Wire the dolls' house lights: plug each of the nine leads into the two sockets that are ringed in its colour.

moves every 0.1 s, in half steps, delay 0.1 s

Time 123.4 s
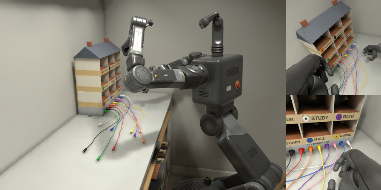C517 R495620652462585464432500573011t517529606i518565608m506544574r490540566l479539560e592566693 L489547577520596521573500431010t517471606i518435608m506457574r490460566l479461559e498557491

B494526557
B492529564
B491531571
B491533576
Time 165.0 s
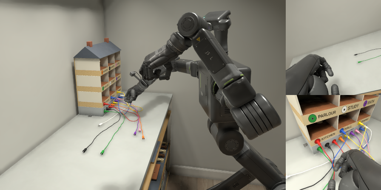C517 R474621599457584466453512587010t517529606i517565608m506543574r490540566l478539559e547570657 L512547451500596529600500499010t517471606i518435608m506457574r490460566l479461559e574557396

R472508376502466504500e420506442
R472508373502466504500e423510437
R472506376502466504500e428510433
R472506376504464505500e433508429
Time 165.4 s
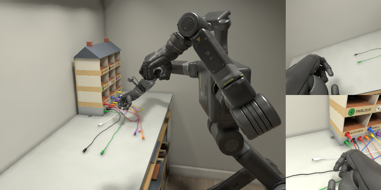C517 R468623574464583458433509574010t517529606i517565608m506543574r490540566l478539559e532572645 L512547451500596529600500499010t517471606i518435608m506457574r490460566l479461559e574557396

R473506374504464505500e436508424
R472506373502464504500e440506419
R473508374502464504500e446508418
R472508376502464504500e452508415
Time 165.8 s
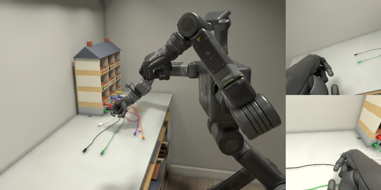C517 R463625548474584453417505555010t517529606i517565608m506543574r490540566l478539559e519573629 L512547451500596529600500499010t517471606i518435608m506457574r490460566l479461559e574557396

R474508377502466504500e458508413
R473512378501468505500e462508409
R476528389501470505500e470516411
R479544405502474504500
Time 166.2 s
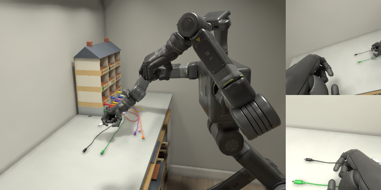C517 R458627523483585449406502535010t517529606i517565608m506543574r490540566l478539559e512575611 L512547451500596529600500499010t517471606i518435608m506457574r490460566l479461559e574557396

R486556436501484503500
R492558465499492502500
R497538489
R500516500500500500500
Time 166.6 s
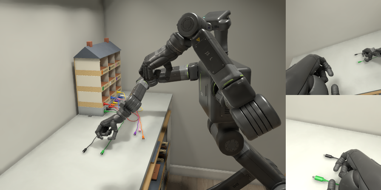C517 R455639510487585448403500524010t517529606i517565608m506543574r490540566l478539559e511582602 L512547451500596529600500499010t517471606i518435608m506457574r490460566l479461559e574557396

hold
hold
hold
hold
hold
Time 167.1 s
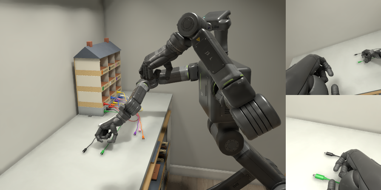C517 R455639510487585449403500525010t517529606i517565608m506543574r490540566l478539559e511582602 L512547451500596529600500499010t517471606i518435608m506457574r490460566l479461559e574557396

R502496504
hold
hold
hold
R493510480499496502500
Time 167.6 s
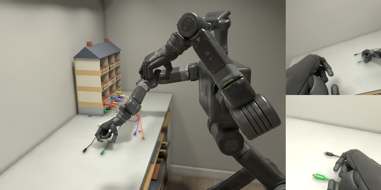C517 R455639510487585449403500525010t517529606i517565608m506543574r490540566l478539559e511582603 L512547451500596529600500499010t517471606i518435608m506457574r490460566l479461559e574557396

R486522460499492502500e496510459
R489532455500490500500
R491530467500492500500
R497530485
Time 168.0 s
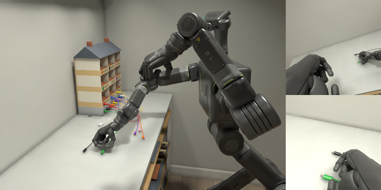C517 R453645502490585448402500519010t517529606i517565608m506543574r490540566l478539559e510585595 L512547451500596529600500499010t517471606i518435608m506457574r490460566l479461559e574557396

R500524496
R502514501
hold
hold
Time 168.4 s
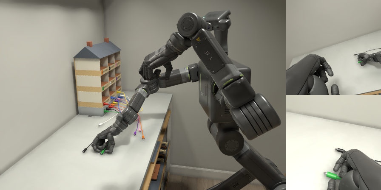C517 R453648502490585448402500519010t518529606i518565608m506543574r490540566l478539559e511587594 L512547451500596529600500499010t517471606i518435608m506457574r490460566l479461559e574557396

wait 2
Rt500505500i501495500
hold
Ri501495500
Ri500495500
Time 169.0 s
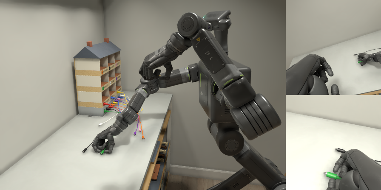C517 R453648502490585448402500519004t518533606i519560608m506543574r490540566l478539559e511587593 L512547451500596529600500499010t517471606i518435608m506457574r490460566l479461559e574557396

Ri500495500
Rt500502500i500498500
Rt501509496i502490495m500500499r500500499l501500499
Rt502519488i504482487m500500497r500500497l501500497
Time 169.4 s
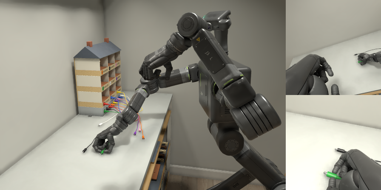C517 R453648502490585448402500519001t518534606i518557608m507543574r490540566l478539559e511587593 L512547451500596529600500499010t517471606i518435608m506457574r490460566l479461559e574557396

R502500501t503523485i505478484
Rt502519488i504481487m500500497r500500497l500500497
R502490501t502520487i504480486m500500497r500500497
R502472501t503522485i505478484m500500497r500500497l500500498
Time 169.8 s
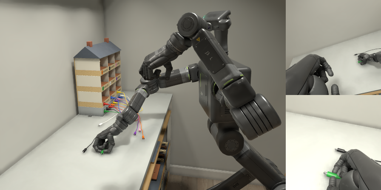C517 R453648502490585448402500519000t518536606i519557608m507543570r490540562l479540556e511587594 L512547451500596529600500499010t517471606i518435608m506457574r490460566l479461559e574557396

R501444503m500500497r500500497l501501498e492464507
R501420505t502518488i504481487m500500497r500500497l501501498e489448512
R507408527500508500500t501514491i503485490m500500497l500501498e492444530
R518412561499518497500t502512493i503487492m500500497r500501497l500500498e500452556
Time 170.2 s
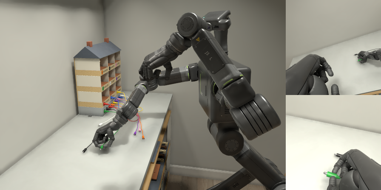C517 R453637502490585448402500519000t518536606i519556608m507543566r490540559l479541553e509579597 L512547451500596529600500499010t517471606i518435608m506457574r490460566l479461559e573557396

R524422595498528496500t502513492i503486491m500500497l500500498e510458579
R527442617496534495500t502516490i504483489m500501498l500501499e518468589
R529454625496538495500t502519488i504481486r499502499e525476593
R532458629496538495500t503521486i505479484m500501499e530478591
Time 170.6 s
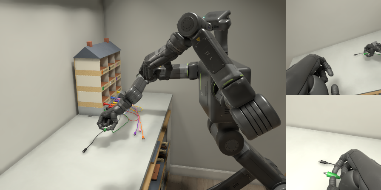C517 R457623521481584449408502538000t518536606i518556608m507544563r491541556l479541551e512572614 L512547451500596529600500499010t517471606i518435608m506457574r490460566l479461559e574557396

R532458629496538495500t503523483i505477481m500501500e537478588
R530458628495538493500t504525481i506475479e542478584
R531458631495540493500e547476583
R532460629497540494500e550478577
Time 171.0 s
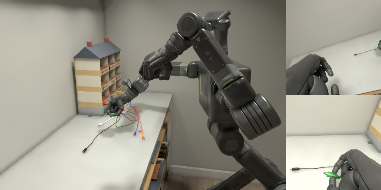C517 R462615547472583453421507560000t518536606i519557608m507545563r490543556l478542551e521567631 L512547451500596529600500499010t517471606i518435608m506457574r490460566l479461559e574557396

R529458630496540495500e556478576
R530460628497538494500e561480574
R530460628497538494500e563482566
R530458628497540494500e567482564
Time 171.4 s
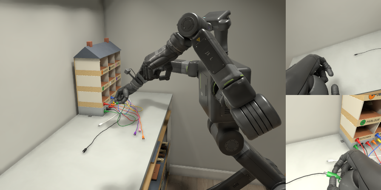C517 R468607572463583459440512579000t518536606i518557608m507545563r490543556l478542551e532563646 L512547451500596529600500499010t517471606i518435608m506457574r490460566l479461559e574557396

R529460630496540495500e572482560
R525462630494542494500
R510466623492546493500
R488480609489552491500t503523483i506477481
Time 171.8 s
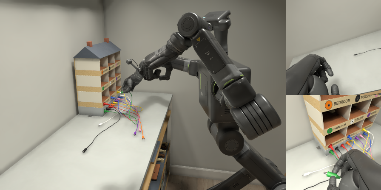C517 R473599598455583467464517592000t518536606i518557608m507545563r490543556l478542551e546561657 L512547451500596529600500499010t517471606i518435608m506457574r490460566l479461559e574557396

R462492589486558492500t503522484l500500499
R440506567482558494500t503519487i505480485m500501498r500501499l500501499
R425516549482554494500t502515491i504484489e455500470
R416524542482548494500t501511493i503487491m500500499e445500459
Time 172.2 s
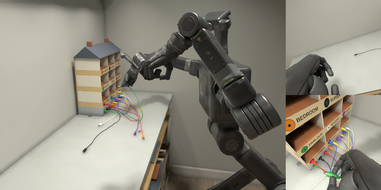C517 R464598615449583477502528596000t518536606i518556608m507546562r490543555l478542550e542561654 L512547451500596529600500499010t517471606i518435608m506457574r490460566l479461559e574557396

R418524534488534497500t502514491i504484489
R429524524496518500500t502517489i504482487m500499501l500499500
R450516515499506502500t503520487i505480485
R475508507t503522485i505478483m500500501
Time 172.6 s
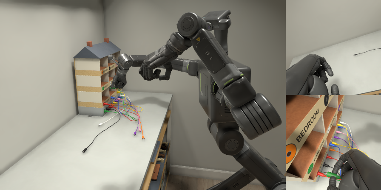C517 R449603621447583482522534591000t518536606i519556608m507545562r490543555l478542550e534563647 L512547451500596529600500499010t517471606i518435608m506457574r490460566l479461559e574557396

hold
Rt502518489i504482487m500501499l500501500
Rt502514492i503485490r500501499l500501499
Rt501512493i502487492l501500500
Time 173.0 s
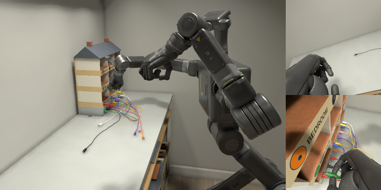C517 R447604621446582482522535591000t518536606i519556608m507546562r490543555l477542550e533563647 L512547451500596529600500499010t517471606i518435608m506457574r490460566l479461559e574557396

Rm500499501r500500501
R500498500
R501498498
hold
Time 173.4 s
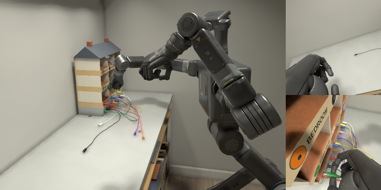C517 R447604621446582482522535591000t517535606i522556608m507545562r490544556l478542550e533563647 L512547451500596529600500499010t517471606i518435608m506457574r490460566l479461559e574557396

hold
hold
Rt504513493i499488492
R499500502499502497500
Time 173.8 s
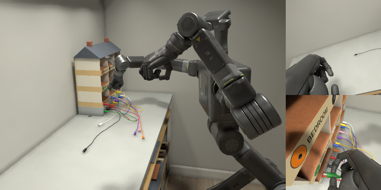C517 R447604621446582482522535591000t516535606i521556608m507545562r490544556l478542550e533563647 L512547451500596529600500499010t517471606i518435608m506457574r490460566l479461559e574557396

R490504506497506494500
R483506509496508491500
R487504506498506492500
hold
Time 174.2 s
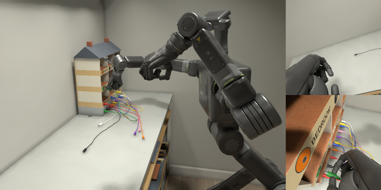C517 R444605622449584482527535590000t518535606i519556608m507545562r490544556l478542550e530563644 L512547451500596529600500499010t517471606i518435608m506457574r490460566l479461559e574557396

R502498501
hold
hold
hold
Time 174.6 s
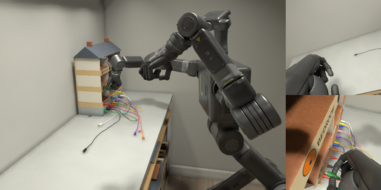C517 R444605622450585483528535590000t518535606i519556608m507545562r490544556l478542550e530563643 L512547451500596529600500499010t517471606i518435608m506457574r490460566l479461559e574557396

hold
R501496498501492503500
R499494497502486504500
R497494498
R493496500501496503500
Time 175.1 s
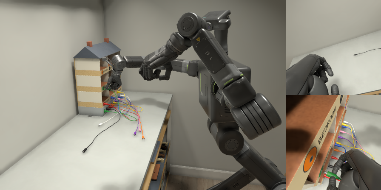C517 R444605621450584480522534591000t518535606i519556608m507545562r490544556l478542550e531563644 L512547451500596529600500499010t517471606i518435608m506457574r490460566l479461559e574557396

R489498503
R489500503
R492498502
R496498502t502514492i502487492
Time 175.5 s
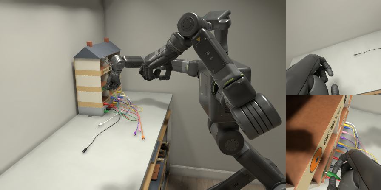C517 R442605622449584480521534592000t518535606i519556608m507545562r490544556l478542550e530563643 L512547451500596529600500499010t517471606i518435608m506457574r490460566l479461559e574557396

Rt503517490i503484490l500500501
Rt503519488i503482487
Rt504522486i504480485
Rt504524483i505478482
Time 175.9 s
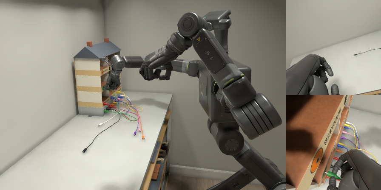C517 R442605621449584480521534592000t518536606i519556608m507545562r490544556l478542551e530563643 L512547451500596529600500499010t517471606i518435608m506457574r490460566l479461559e574557396

R497496501499502502500t505526481i506476480
R496492502501506505500
R492490502502508508500
R489490503502510508500
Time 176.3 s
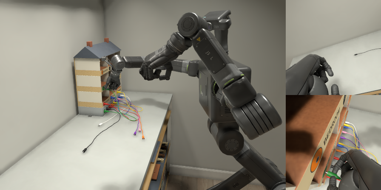C517 R441604621446582483523534591000t518536606i518556608m507545562r490544556l478542551e530563643 L512547451500596529600500499010t517471606i518435608m506457574r490460566l479461559e574557396

R486492501500508507500
R483492502501506505500
R480492502
R477492503499502502500
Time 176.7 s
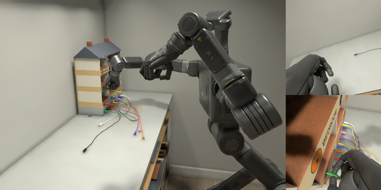C517 R440604622444582486526534590000t517537606i518557609m507545562r490544556l478542551e529563642 L513547451500596529600501498010t517471606i518435608m506457574r490460566l479461559e574557396

R480492502t504525482i506475479
hold
hold
hold
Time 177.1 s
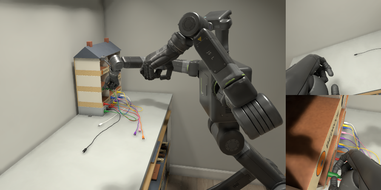C517 R439604622444582485527534590000t515537605i518557609m507545562r490544556l478542551e528563641 L513547451500596529600501498010t517471606i518435608m506457574r490460566l479461559e574557396

R495498501500500500500t503513492i503485491e500492500
R503500502t501500500i500499500
R504500500t500499500i500501500
R504498500t500498500i500502500
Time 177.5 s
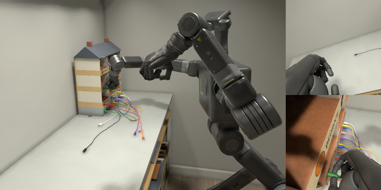C517 R440604622444582486527534590001t516536606i518558609m507545562r490544556l478542551e529562642 L512547451500596529600500499010t517471606i518435608m506457574r490460566l479461559e574557396

R514482504t500498500i500502500
R530464504500496500500t500497500i500502500
R552458493504480500500t500493500i499507499m500499504r500498503l501498502
R573466482508462502500t501495501i499505499m500498507r500499503l500499503
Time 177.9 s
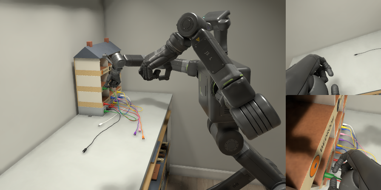C517 R447598621445582482519533593009t516530606i518564608m507544565r490542558l478541552e532561646 L512547451500596529600500499010t517471606i518435608m506457574r490460566l479461559e574557396

R581474471512448503500m500499509r500498506l501498505
R584480466512442503500r500499504l500499504e570494554
R583486460512440503500t501500500m500500504r500500504l500500502e566496545
R580492458512442503500m500500502r500500502l500500502e565496540
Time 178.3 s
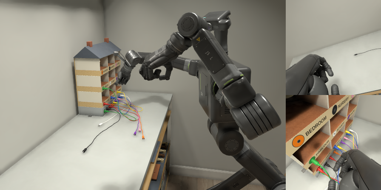C517 R464594613453583470481524595010t517529606i517565608m507543573r490542563l478540557e546560656 L512547451500596529600500499010t517471606i518435608m506457574r490460566l479461559e574557396

R572500451511440504500m500500502r500500502
R566512446510440506500
R555528437510440506500r500500502l501500501
R546540427508440507500r500499501l501500501
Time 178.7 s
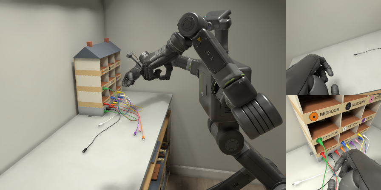C517 R475597603462584460447516584010t517529606i517565608m507543574r490541565l478540558e556561662 L512547451500596529600500499010t517471606i518435608m506457574r490460566l479461559e574557395

R538554418507440508500r500499501
R532564412504440509500r500499501l500500501
R530570409504440509500
R528572408504440509500e482524492
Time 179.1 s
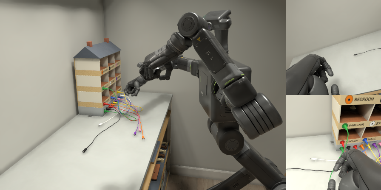C517 R484611583478584450415508551010t517529606i517565608m507543574r490540566l478539559e557567663 L512547451500596529600500499010t517471606i518435608m506457574r490460566l479461559e574557396

R526574407504440509500e471524486
R525578408504444509500
R522584418502452508500
R517588431503460506500
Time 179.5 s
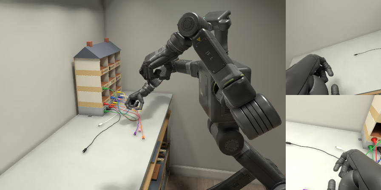C517 R489625567491584447402502520010t517529606i517565608m507543574r490540566l478539559e550573659 L512547451500596529600500499010t517471606i518435608m506457574r490460566l479461559e574557396

R510582455502474504500
R504570472501486503500
R503542488e490520490
R499516497
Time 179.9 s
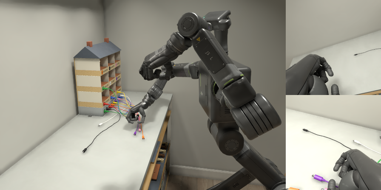C517 R490639560496585447400500507010t517529606i517565608m507543574r490540566l478539559e546580655 L512547451500596529600500499010t517471606i518435608m506457574r490460566l479461559e574557396

R499500502
hold
hold
R497510477500504500500
R495522456500506500500
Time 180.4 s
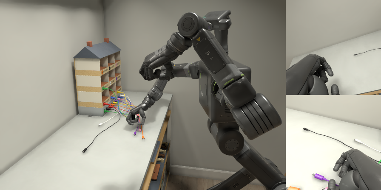C517 R490639560496585447400500508010t517529606i517565608m507543574r490540566l478539559e545581654 L512547451500596529600500499010t517471606i518435608m506457574r490460566l479461559e574557396

R496532451500506500500
R497534466
R499532481
R501526494
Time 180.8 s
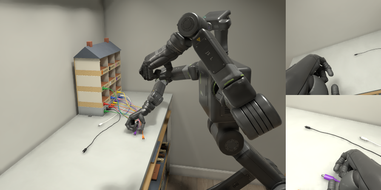C517 R489646551494585447401500511010t517529606i517565608m507543574r490540566l478539559e539588648 L512547451500596529600500499010t517471606i518435608m506457574r490460566l479461559e574557396

R502514501
hold
R501502503
hold
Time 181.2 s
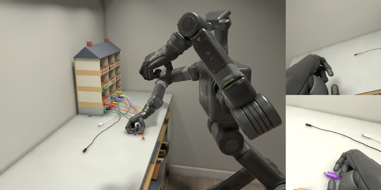C517 R490648551494585447401500511010t518529606i517565608m507543574r490540566l478539559e539589647 L512547451500596529600500499010t517471606i518435608m506457574r490460566l479461559e574557396

hold
Rt500505500i501495500
hold
Ri501495500
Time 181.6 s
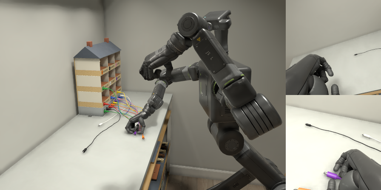C517 R490648551494585447401500511007t518531606i518563608m507543574r490540566l478539559e539589647 L512547451500596529600500499010t517471606i518435608m506457574r490460566l479461559e574557396

Ri500495500
Ri500495500
Rt499502500i500495500
Rt500504498i501495498r500500499
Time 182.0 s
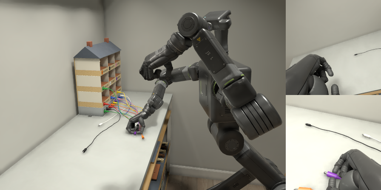C517 R490648551494585447401500511002t518533606i518557608m507543574r490540566l478539559e539589647 L512547451500596529600500499010t517471606i518435608m506457574r490460566l479461559e574557396

Rt501516491i503485490m500500497r500500497l500500498
Rt503525483i505478482
Rt504527481i506476480m500500497r500500497l501500497
R499490502m500500497r500500497e496490500
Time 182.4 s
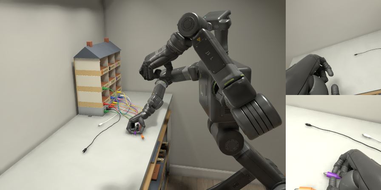C517 R490648551494585447401500511000t518535606i519556608m507543571r490540563l479540557e539590647 L512547451500596529600500499010t517471606i518435608m506457574r490460566l479461559e574557396

R499472502i506475480m500500497r500500497l501501498e494480503
R499446502t503525482i506476481m500500497r500500497l501501498e495468509
R501424503t503521486i505478485m500500497r500500497l500500498e497458510
R502414524500504500500t502517489i504482488m500500497l500500498e512448523
